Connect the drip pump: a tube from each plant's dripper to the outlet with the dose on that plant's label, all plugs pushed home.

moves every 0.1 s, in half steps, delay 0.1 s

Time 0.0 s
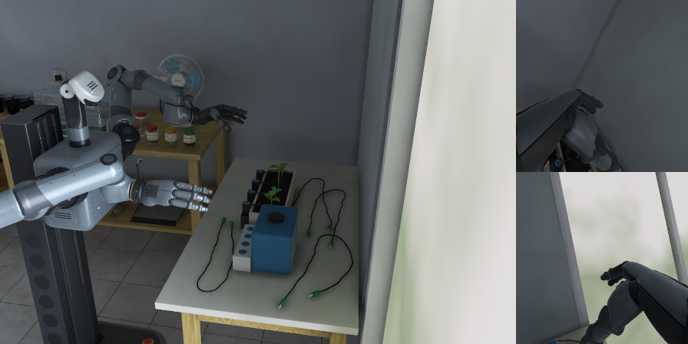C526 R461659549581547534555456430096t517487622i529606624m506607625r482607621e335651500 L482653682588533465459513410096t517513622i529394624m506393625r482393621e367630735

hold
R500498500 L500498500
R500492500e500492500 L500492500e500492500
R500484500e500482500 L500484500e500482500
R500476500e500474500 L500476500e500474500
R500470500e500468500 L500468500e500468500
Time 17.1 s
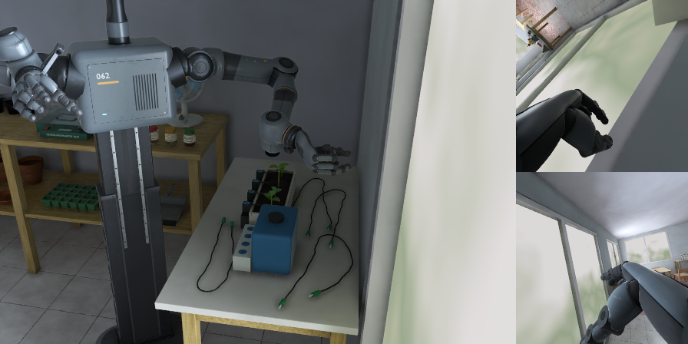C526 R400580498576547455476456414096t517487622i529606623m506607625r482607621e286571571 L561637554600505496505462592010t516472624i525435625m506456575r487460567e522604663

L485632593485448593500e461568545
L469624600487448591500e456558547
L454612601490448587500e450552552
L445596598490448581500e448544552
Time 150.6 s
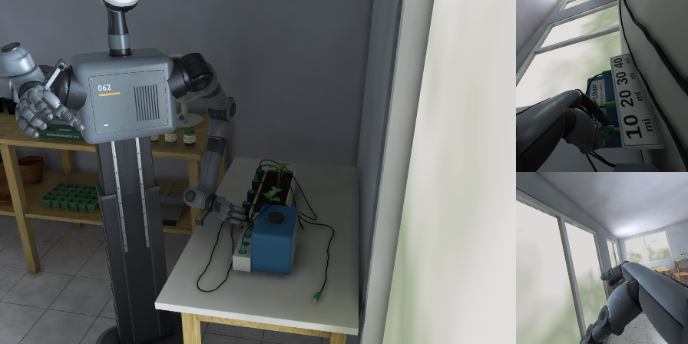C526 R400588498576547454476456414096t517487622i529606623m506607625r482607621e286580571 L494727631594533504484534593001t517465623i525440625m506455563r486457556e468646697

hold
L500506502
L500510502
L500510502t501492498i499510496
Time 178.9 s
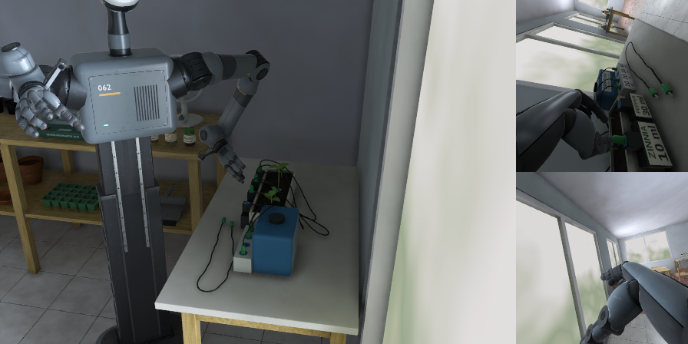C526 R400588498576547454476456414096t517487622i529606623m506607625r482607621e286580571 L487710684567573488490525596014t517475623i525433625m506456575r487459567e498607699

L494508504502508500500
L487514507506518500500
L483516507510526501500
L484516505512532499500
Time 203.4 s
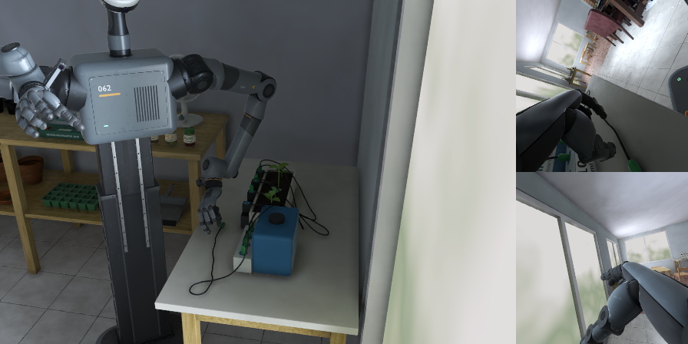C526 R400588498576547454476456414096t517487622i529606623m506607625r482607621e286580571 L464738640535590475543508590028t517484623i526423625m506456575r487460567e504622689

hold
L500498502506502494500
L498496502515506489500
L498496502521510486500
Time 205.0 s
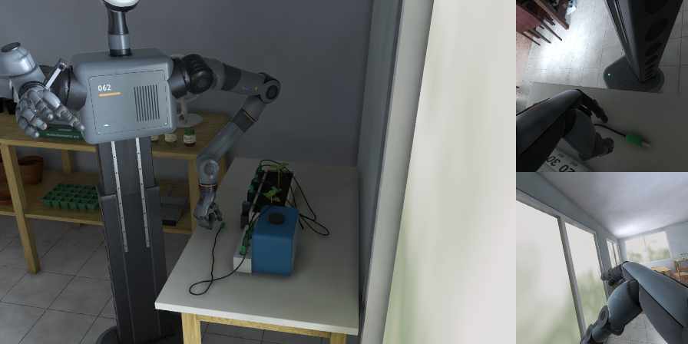C526 R400588498576547454476456414096t517487622i529606623m506607625r482607621e286580571 L464736643549584521565448556016t517477623i525432625m506457575r487460566e508623684

L504504502530508522500t500499500i500503499
L504504500530510522500t500492499i499510498m500500498r500500498
L504504502530512522500t500501500i500499500m500500499r500499500
L504504502528516524500t500494499i500505499m500500499r500500499
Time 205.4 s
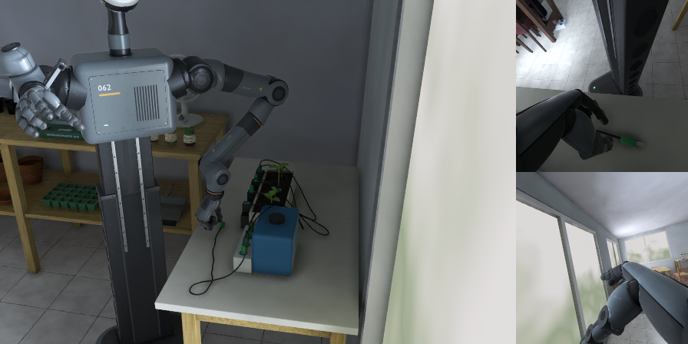C526 R400588498576547454476456414096t517487622i529606623m506607625r482607621e286580571 L464737644536585539578450538008t517472623i525439624m506456574r487460566e514622674

L504506502526518526500t500502501i501495502m500500501r500500501
L504506502524518526500i500497501
L506504502520518528500
L508504501516520529500
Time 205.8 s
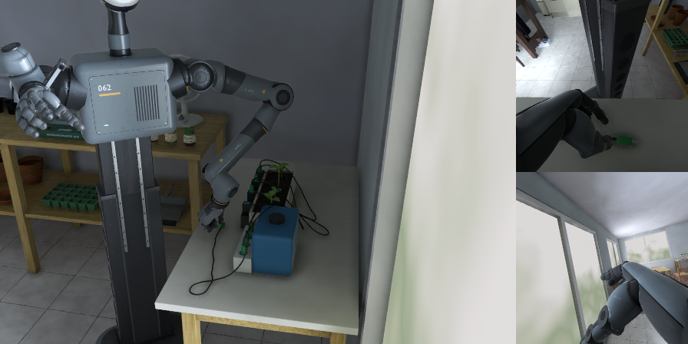C526 R400588498576547454476456414096t517487622i529606623m506607625r482607621e286580571 L465738645525583550590461518011t517473624i525435625m506456575r487460567e518624664

L508504501514520529500
L506500500512518525500
L508498501510516521500
L506498498509510517500
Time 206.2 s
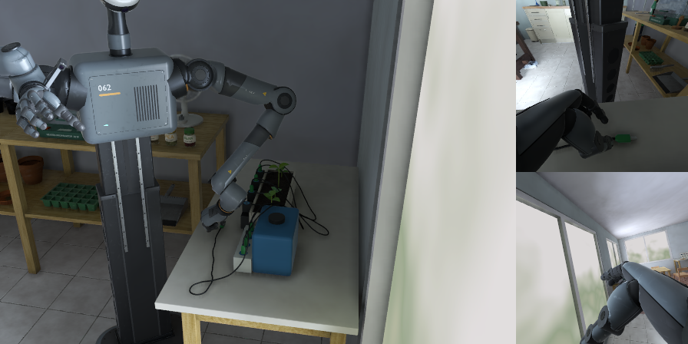C526 R400588498576547454476456414096t517487622i529606623m506607625r482607621e286580571 L466739645516582555598479502012t517473624i525434625m506456575r487460567e520625656

L506498498505506512500
hold
hold
hold
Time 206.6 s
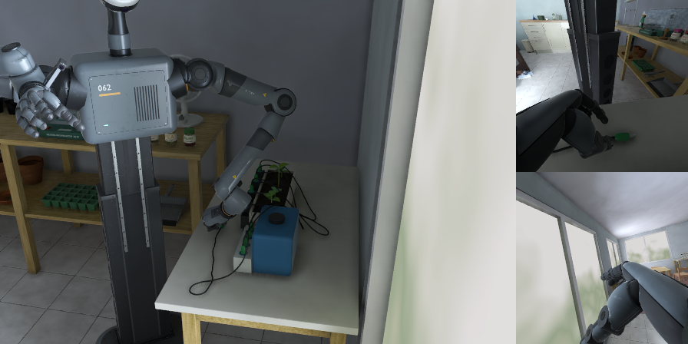C526 R400588498576547454476456414096t517487622i529606623m506607625r482607621e286580571 L467738645512582557599486498012t517473624i525434625m506456575r487460567e520626653

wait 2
L503500512500502498500
L508502527
L511512535500502498500
L511520535500500498500
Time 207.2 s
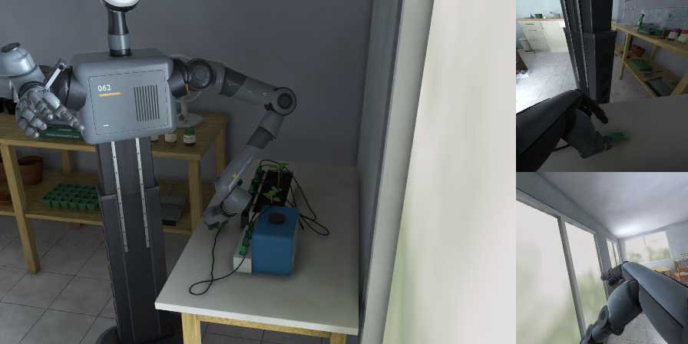C526 R400588498576547454476456414096t517487622i529606623m506607625r482607621e286580571 L468739649514581557599485497012t517473624i525434625m506456575r487460567e520626654

L506522523500500496500
L503520510
L500516500
L500514498
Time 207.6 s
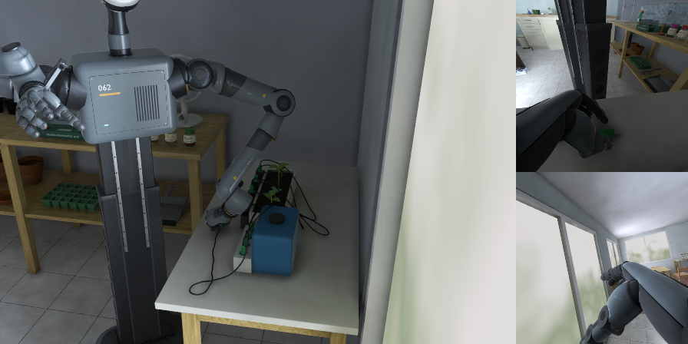C526 R400588498576547454476456414096t517487622i529606623m506607625r482607621e286580571 L469743653515581557599484497012t517473624i525434625m506456575r487460567e519627656

L500510500
L500506500
hold
L500502500
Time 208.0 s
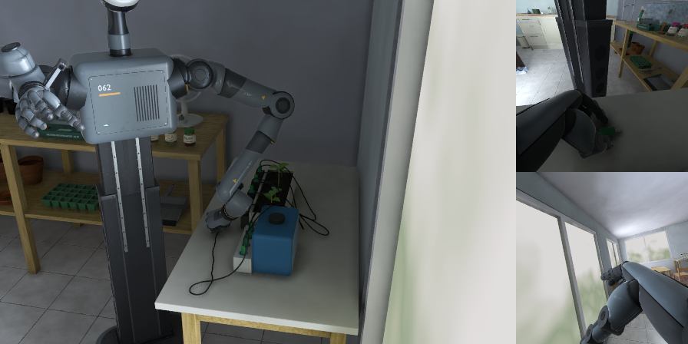C526 R400588498576547454476456414096t517487622i529606623m506607625r482607621e286580571 L469745653515581557599484497012t517473624i525435625m506456575r487460567e519629655

hold
hold
L502500500498502498500t500496500i500502500
Lt500494500i500504500
hold
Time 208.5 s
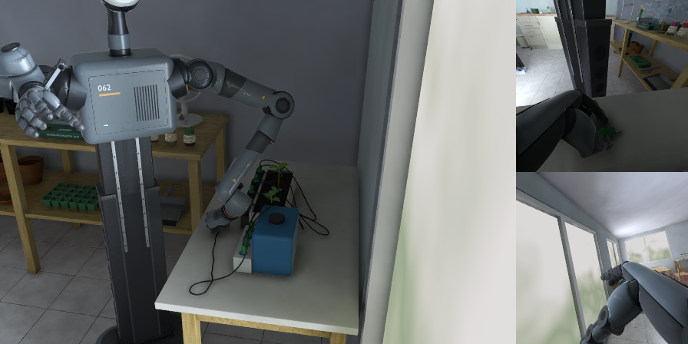C526 R400588498576547454476456414096t517487622i529606623m506607625r482607621e286580571 L469745653516581556598483496010t517472624i525435625m506456575r487460567e519629655

Lt500495500i500505500
L500500500t500495500i500505500
Lt500495500i500505500
Lt500498499i500502499
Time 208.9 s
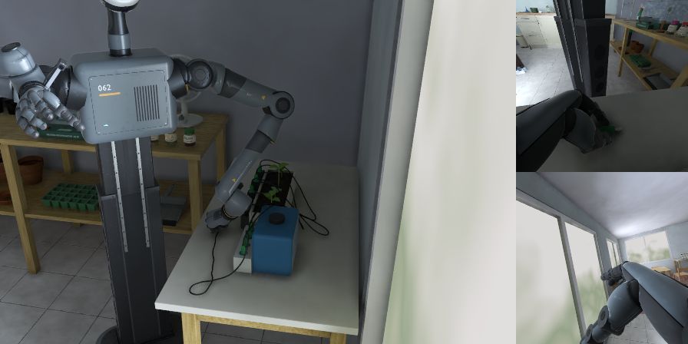C526 R400588498576547454476456414096t517487622i529606623m506607625r482607621e286580571 L469745653517581556598483496002t517467624i525440625m506456575r487460567e519629655

Lt500494498i499506498m500500499r500500499
Lt501491497i500508497m500500497r500500497
L500494500t501494498i500504498
L500484500i499505498m500500497r500500497
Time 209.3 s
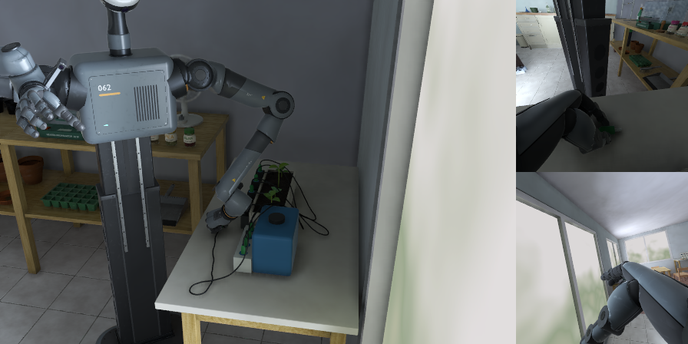C526 R400588498576547454476456414096t517487622i529606623m506607625r482607621e286580571 L469745653517581556598483496001t516466624i525441625m506456573r487460565e519629655

L500472500m500500497r500500497
L498464500m500500497r500500497
L500462500
L500466500m500500497r500499498
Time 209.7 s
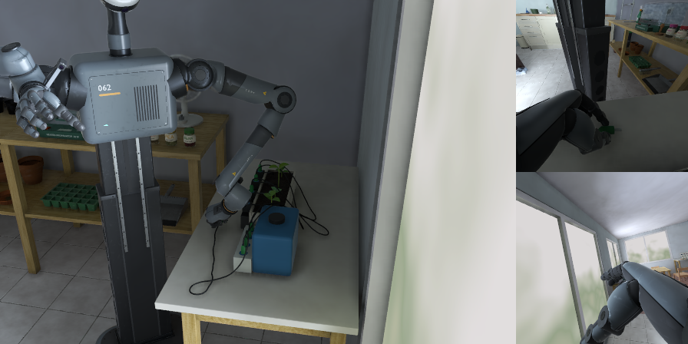C526 R400588498576547454476456414096t517487622i529606623m506607625r482607621e286580571 L469740653517581556598483496001t516466623i525441625m506456570r487460562e520625657

L500480500
hold
hold
L502494506494498494500t502493498i499507498
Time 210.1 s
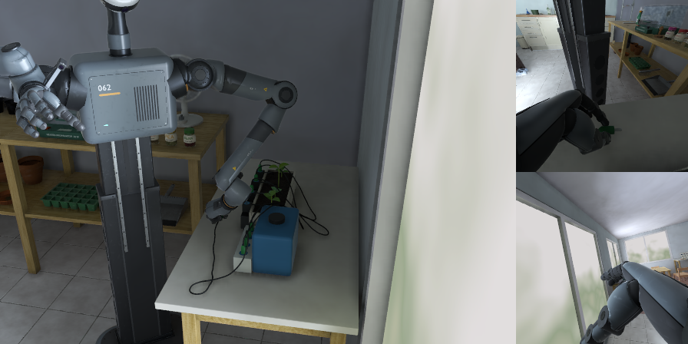C526 R400588498576547454476456414096t517487622i529606623m506607625r482607621e286580571 L469735653517581556598483496001t516466623i525441625m506456567r487459560e521621658

L505488510487498487500t502491498i499509498m500499498r500499498
L505486512477498482500i499509497
L503486512474498478500m500499498r500499498
L503484512470498476500t502490497i499510496m500500498r500499498
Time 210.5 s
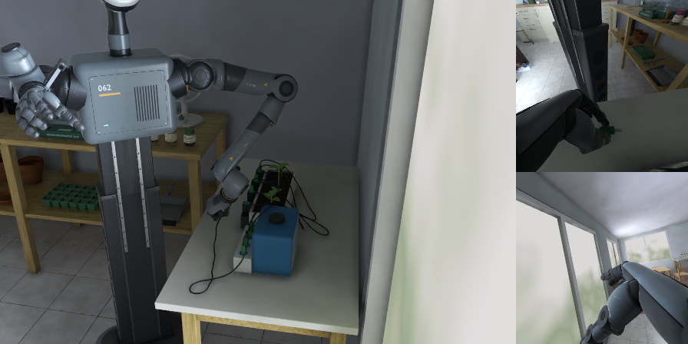C526 R400588498576547454476456414096t517487622i529606623m506607625r482607621e286580571 L471733654525585547596472500001t516466624i525442625m506455565r487458558e521616662

L503484510470498474500t503488496i499511496
L503486510470496474500t503486495i499513495
L505488508472494474500t504484495i499515494
L505486508474490474500t504483494i499517493
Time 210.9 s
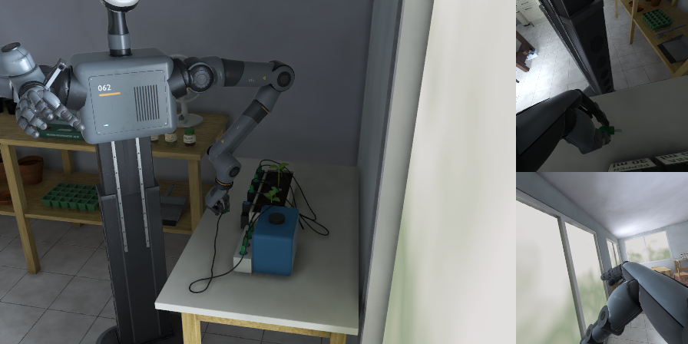C526 R400588498576547454476456414096t517487622i529606623m506607625r482607621e286580571 L472730656539587531590457508000t516465623i525442625m506455564r486457556e519608671

L505486508474486474500t505481493i499518492
L505488508476482474500
L506488506478480474500
L506488504482478475500t505484495i499516494
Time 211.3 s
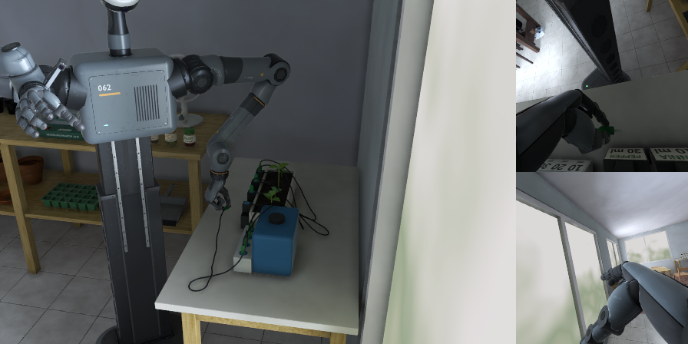C526 R400588498576547454476456414096t517487622i529606623m506607625r482607621e286580571 L473727657553583520579444525000t516464623i524442624m506455564r486457556e515605679

L508488505484474475500t505482494i499517493
L508488503484472477500t505484495i499516494
L506488502482472479500t505486495i499514494
L508486505479474482500t504492498i499508497
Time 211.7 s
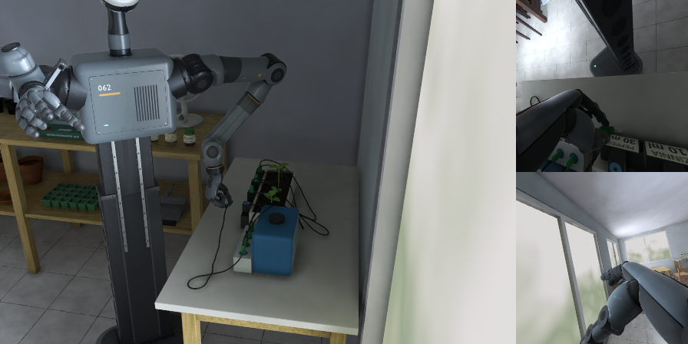C526 R400588498576547454476456414096t517487622i529606623m506607625r482607621e286580571 L475724658563575521561436546000t516464623i524442625m506455564r486457556e512606683

L508486505475474486500t504491497i499510496
L510486503473474490500t504492498i499509497
L510486503473474490500
L510486503473476492500e496498504
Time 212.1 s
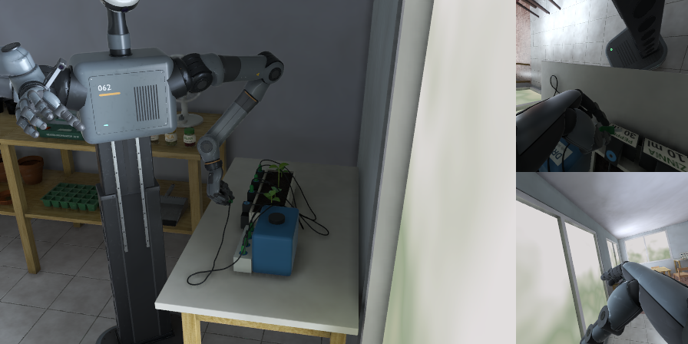C526 R400588498576547454476456414096t517487622i529606623m506607625r482607621e286580571 L477721659567571521543440567000t517465623i525442625m506455564r486457556e510605686

L508486503470476494500
L510486503468478496500
L510486503466480498500
L512486503466480498500
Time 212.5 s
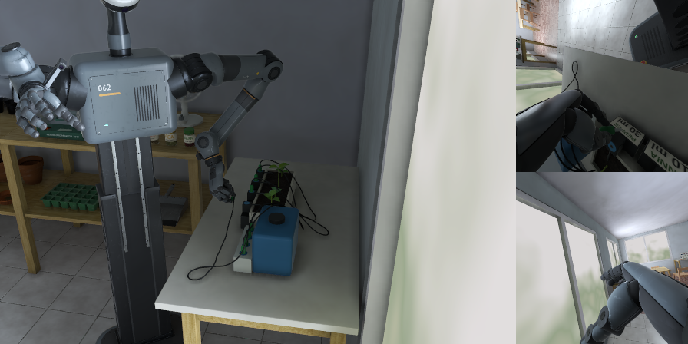C526 R400588498576547454476456414096t517487622i529606623m506607625r482607621e286580571 L479717659567573515526458587001t517466624i525442625m506455564r486457556e509604688

L512488501466480498500
L512488501466480498500
L512488503466480496500
L512490503468478494500
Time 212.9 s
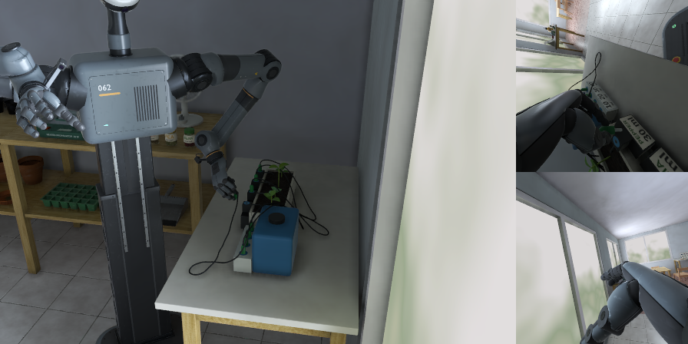C526 R400588498576547454476456414096t517487622i529606623m506607625r482607621e286580571 L481715659567574506511481598001t517466624i525442625m506455564r486457556e508604689

L512490503468478494500
L514492501469480492500
L516492501469480490500
L514496503473478484500
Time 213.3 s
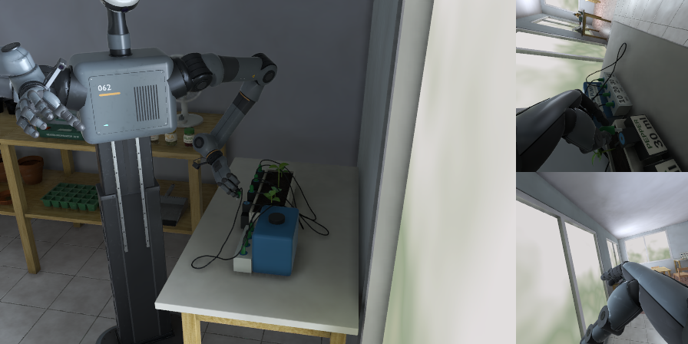C526 R400588498576547454476456414096t517487622i529606623m506607625r482607621e286580571 L484712659570571499496505600001t517466624i525442625m506455564r486457556e505608693

L514498503477476480500
L514498503481478481500
L514500503485482485500
L514502505489488489500
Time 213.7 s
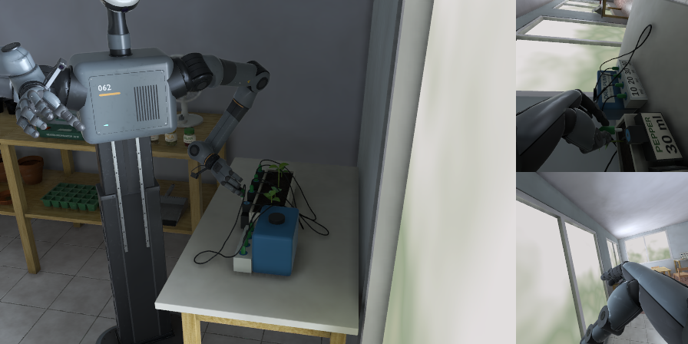C526 R400588498576547454476456414096t517487622i529606623m506607625r482607621e286580571 L487711660579562500482523596001t517466624i525442625m506455564r486457556e498616697

L514502505493492491500
L508500503496496496500
hold
hold
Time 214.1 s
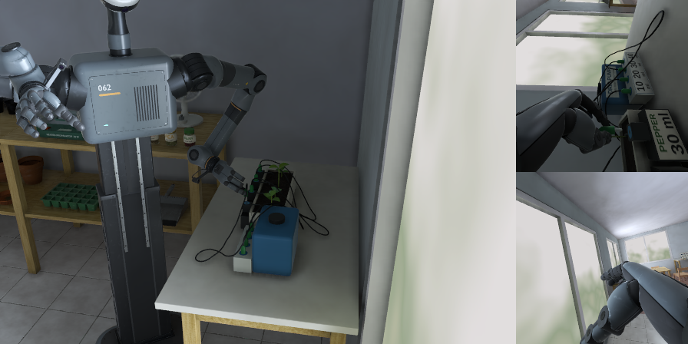C526 R400588498576547454476456414096t517487622i529606623m506607625r482607621e286580571 L490712660582558501478528593001t517466624i525442625m506455564r486457556e496619698

L500500500
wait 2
L502506500
L504510502500500498500
L506514502
L504512502502500498500
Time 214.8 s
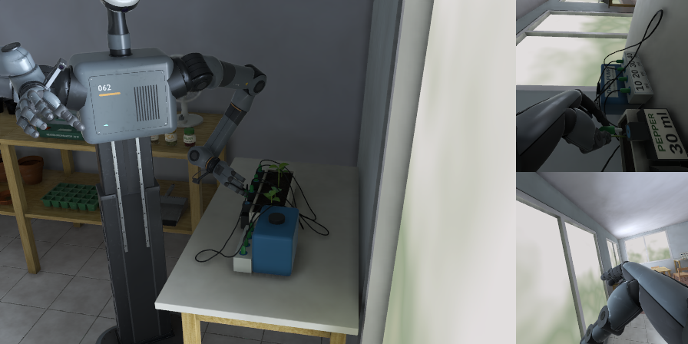C526 R400588498576547454476456414096t517487622i529606623m506607625r482607621e286580571 L490713661582557501479528594001t517466624i525442625m506455564r486457556e495620698

L502508500
hold
hold
hold
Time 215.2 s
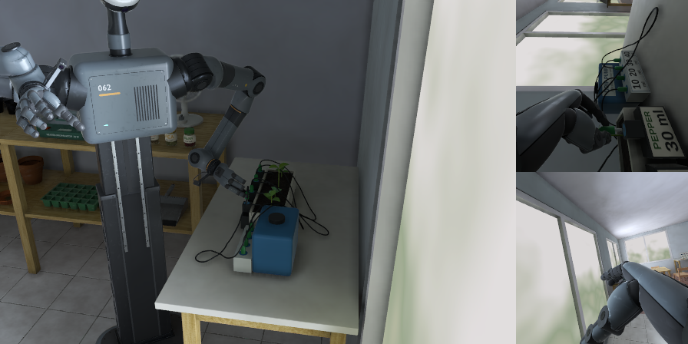C526 R400588498576547454476456414096t517487622i529606623m506607625r482607621e286580571 L491714661582557502479528594001t517466624i525442625m506455564r486457556e495621698

hold
L502500500
L504502500
L502504498
hold
L500504500
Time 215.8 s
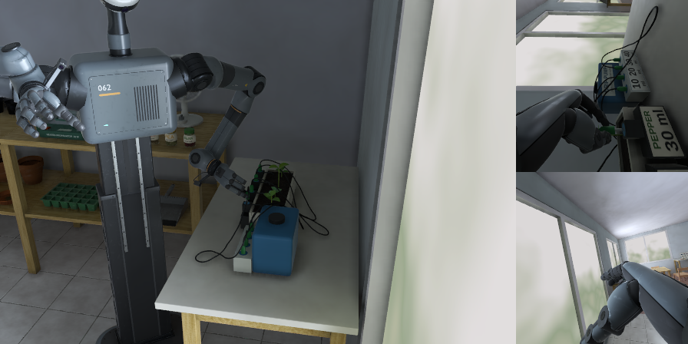C526 R400588498576547454476456414096t517487622i529606623m506607625r482607621e286580571 L491715661582557502479527594001t517466624i525442625m506455564r486457556e495621698

L500506502
L500508500
L500508500
Lt503489497i499511496
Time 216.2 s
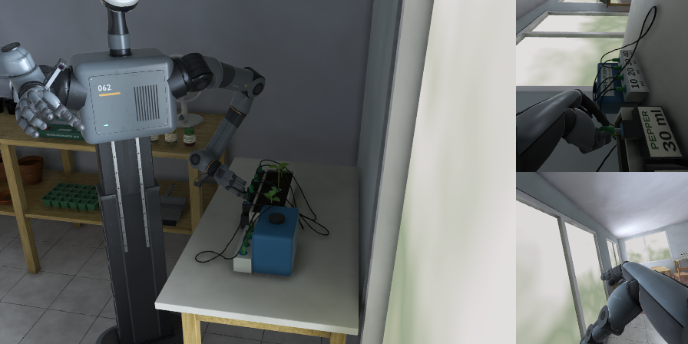C526 R400588498576547454476456414096t517487622i529606623m506607625r482607621e286580571 L491716661582557502479528594000t517465624i525441625m506455564r486457556e494622698

Lt504487496i499513495
Lt505486495i499515494
Lt505484495i499517493
Lt505483494i498519492
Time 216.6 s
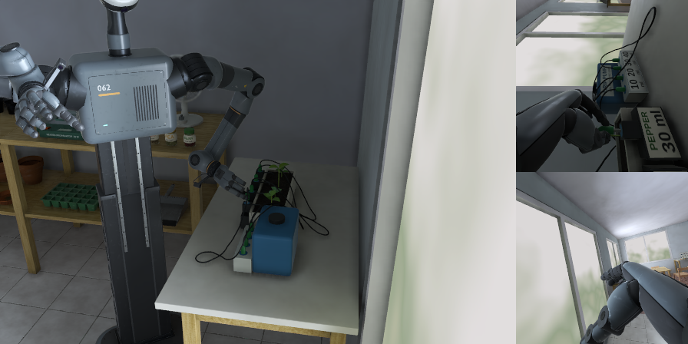C526 R399588498576547454476456414096t517487622i529606623m506607625r482607621e286580571 L491716661583556502479528594000t516465623i525441625m506455564r486457556e494622698

Lt505482493i498520491
L502500502
L502496502t506482494
L500496502
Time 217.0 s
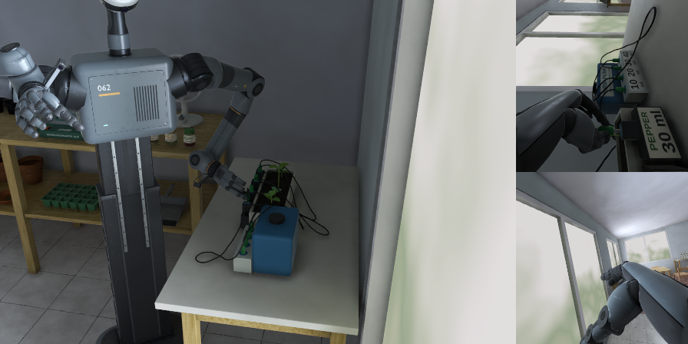C526 R400588498576547454476456414096t517487622i529606623m506607625r482607621e286580571 L491716661582557502479528594000t515464623i525442625m506455564r486457556e494622698

Lt506485495i499516493
L496500500t506491497i499511496
L498504500t505493498i499509497
L500506500
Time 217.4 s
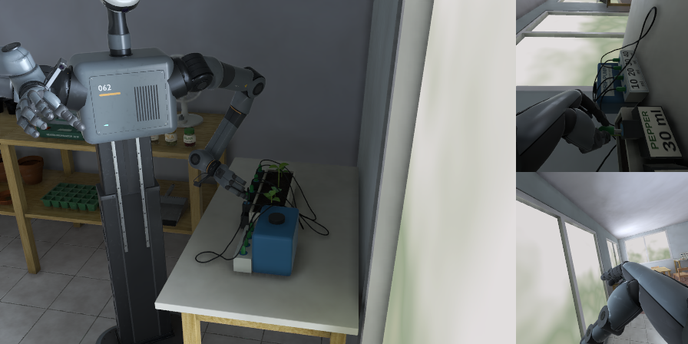C526 R400588498576547454476456414096t517487622i529606623m506607625r482607621e286580571 L491716661582557502479528594000t516465623i524442625m506455564r486457556e494622698

L500508500t503491498
hold
Lt503490497i499510496
Lt504488496i499512495
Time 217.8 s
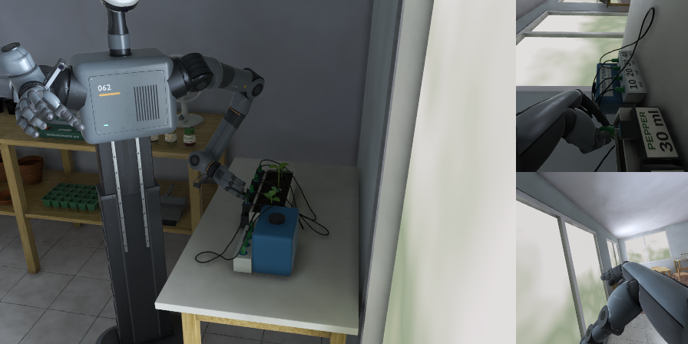C526 R400588498576547454476456414096t517487622i529606623m506607625r482607621e286580571 L490717661582557502479528594001t517466624i525442625m506455564r486457556e494623698

Lt504486495i499514494
Lt505483494i499516493
L502506502t505482493i499518492
L500510502t505481493i499519492
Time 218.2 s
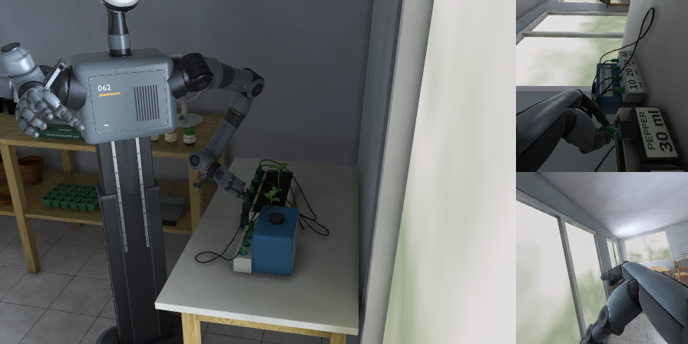C526 R400588498576547454476456414096t517487622i529606623m506607625r482607621e286580571 L490717661582557502479528594000t517465623i524442624m506455564r486457556e494623698

L500512502
L500512502
hold
L502506502
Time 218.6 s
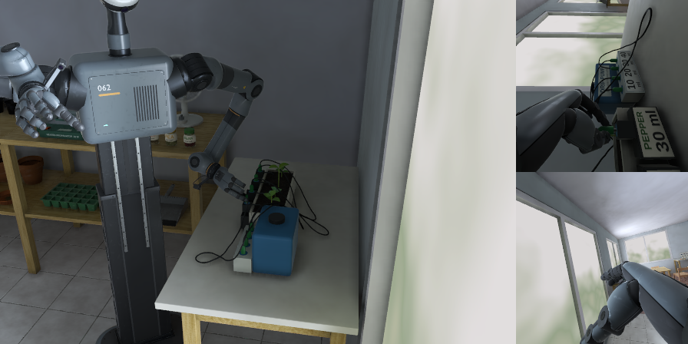C526 R400588498576547454476456414096t517487622i529606623m506607625r482607621e286580571 L490718661583556502479528594000t516464623i525442625m506455564r486457556e493624698

hold
hold
L502504502t503491497i499510496
L500502500t501500500i500501500
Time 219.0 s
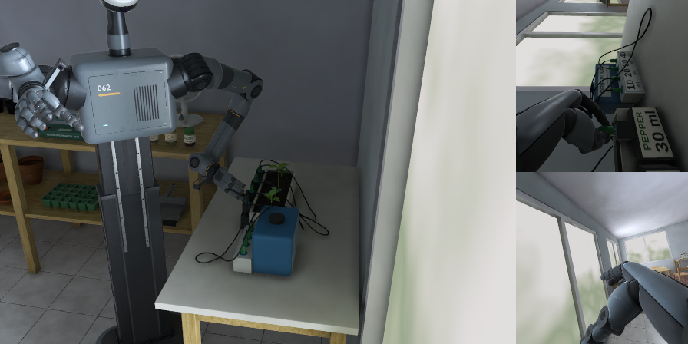C526 R400588498576547454476456414096t517487622i529606623m506607625r482607621e286580571 L490718661583556502479528594000t516464623i525442625m506455564r486457556e493624698

Lt500501500i500499500
Lt500502500i500499500
L502500500t500502500i500498500
Lt500503500i500498500
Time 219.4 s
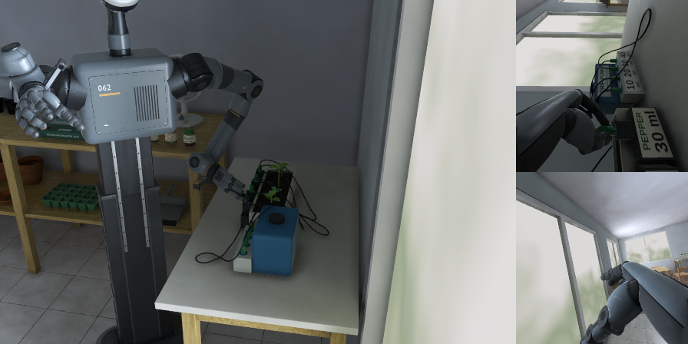C526 R400588498576547454476456414096t517487622i529606623m506607625r482607621e286580571 L490719661582557502479528594002t515466623i525439625m506455564r486457556e493624698

L500498500i500497500
L500498502i500498500
L502490500498500500500t501502500i500499500m500501505r500502504e510494495
L506482500498500502500t502498501i500504500m500501511r500503510
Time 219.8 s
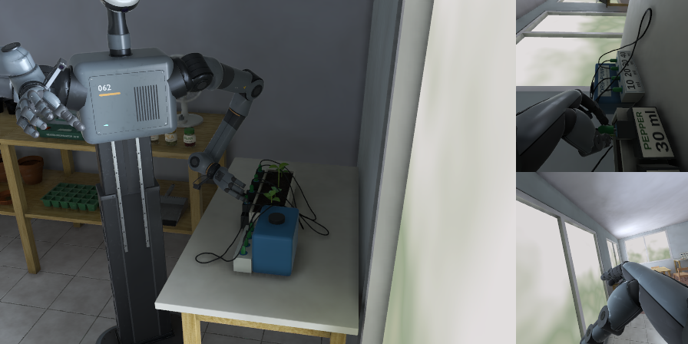C526 R400588498576547454476456414096t517487622i529606623m506607625r482607621e286580571 L490718661582557502479527594006t515468623i525437625m506455564r486457556e493624698

L508478499t501496501i499506500
L508480499498500502500
L506486500498500502500t500494500i500499500
Lt500494500
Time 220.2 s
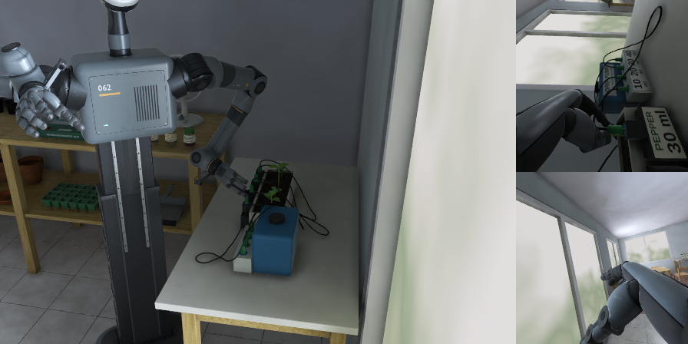C526 R400588498576547454476456414096t517487622i529606623m506607625r482607621e286580571 L492714661581558501478529593000t517465624i524442625m506456574r487460566e496620697

L500500500t500494500i500497500
L500504500t500497499i500502499
L500508500t502489495i499515495m500500499r500500499
L500512500t503478490i498525490m500500497r500500497
